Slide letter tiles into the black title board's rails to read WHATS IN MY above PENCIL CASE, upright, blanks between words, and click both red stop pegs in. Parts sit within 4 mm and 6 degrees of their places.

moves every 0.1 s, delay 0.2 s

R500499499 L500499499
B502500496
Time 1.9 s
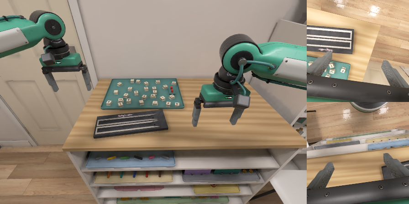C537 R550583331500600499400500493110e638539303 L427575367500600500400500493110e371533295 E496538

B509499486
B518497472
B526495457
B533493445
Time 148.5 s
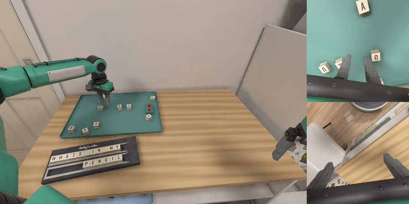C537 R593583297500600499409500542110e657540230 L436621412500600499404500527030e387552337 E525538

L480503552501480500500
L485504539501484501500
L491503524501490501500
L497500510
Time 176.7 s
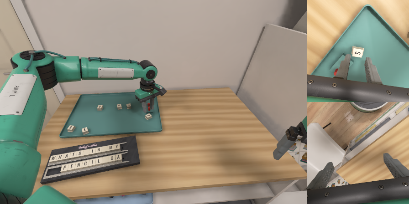C537 R593583297500600499409500542110e657539230 L496622394500600500419500441032e415547352 E525538

L499520500
L499522500
L499519500
L500512499
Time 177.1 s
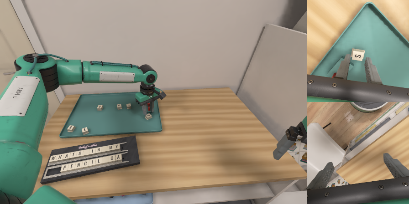C537 R593583297500600499409500542110e657539230 L495630395500600500419500442032e416551353 E525538

L500505499
hold
hold
L500499499500500500468
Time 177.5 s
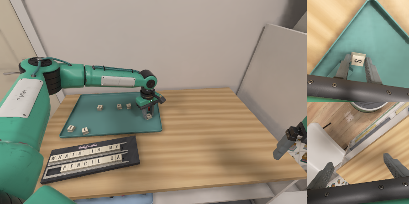C537 R593583297500600499409500542110e657539230 L495633395500600500419500442032e416552353 E525538

hold
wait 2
L499497499
L499488499
L499477498500501500500
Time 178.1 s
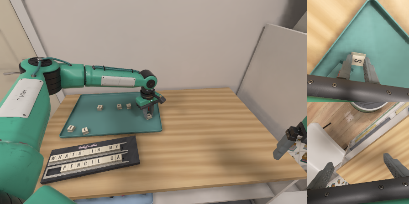C537 R593583297500600499409500542110e657539230 L495633395500600500419500442025e416552353 E525538

L498471491500507500500
L496473481500516501500e490487495
L492482467500529501500e484491493
L489491456500540500500e479496491
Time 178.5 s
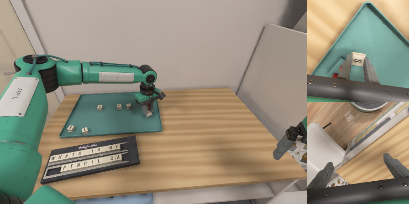C537 R593583297500600499409500542110e657539230 L495625392500600500415500447025e413548351 E525538

L488497450499546500500e477500490
L488499449499548500500e479501490
L488499449499548501500e479501490
L488499450500547501500e483502491
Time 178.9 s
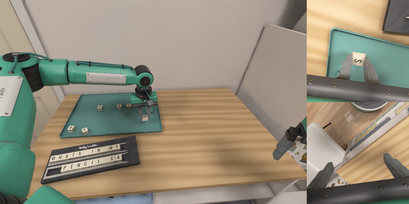C537 R593583297500600499409500542110e657539230 L491621375500600500400500502025e403547347 E525538

L488500449500547500500e482502490
L488502449499547500500e484502491
L488503450499546501500e487502493
L488503452500545501500
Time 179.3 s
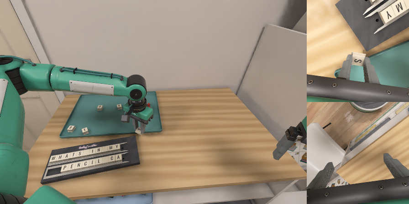C537 R593583297500600499409500542110e657539230 L486621354500600501424500565025e395548342 E525538

L491503462500536500500
L494503474499524500500
L497502487499511500500
hold
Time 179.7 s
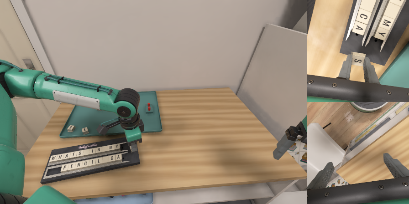C537 R593583297500600499409500542110e657539231 L482623337500600501472500596025e391549340 E525538

L500499499500500500500
hold
L500500499
L500507499
L499514499
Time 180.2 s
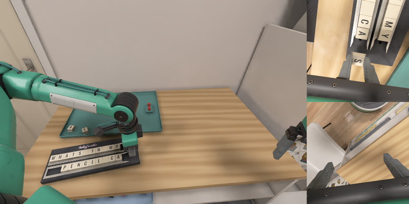C537 R593583297500600499409500542110e657539231 L482623335500600500477500597025e391549340 E525538

L498516499
L496513498
L491508497
L487504496
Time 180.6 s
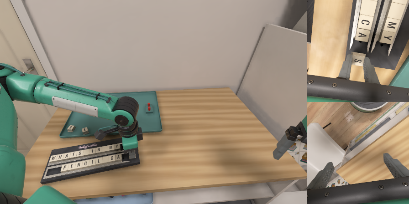C537 R593583297500600499409500542110e657539230 L481629335500600500477500597025e391552340 E525538

L481502495
L477502494e480500484
L476501495
L479500495
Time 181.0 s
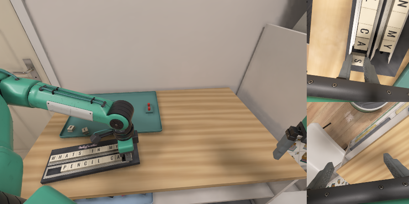C537 R593583297500600499409500542110e657539231 L476630333501600500477500597025e384553335 E525538

L487500496
L495500498
L499500499
hold
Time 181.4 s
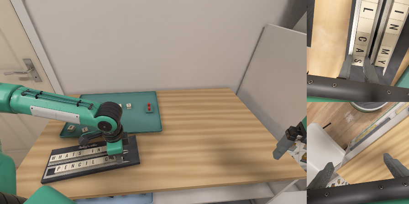C537 R593583297500600499409500542110e657539231 L469630332500600500477500597025e379554330 E525538

L500500499500500500510
L500500499500500500505
hold
hold
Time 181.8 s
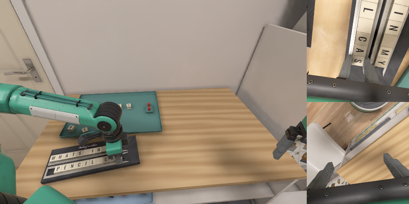C537 R593583297500600499409500542110e657539231 L469630332500600500477500597034e379554330 E525538

L500497499
L500491499
L498484500
L492478505501499500500
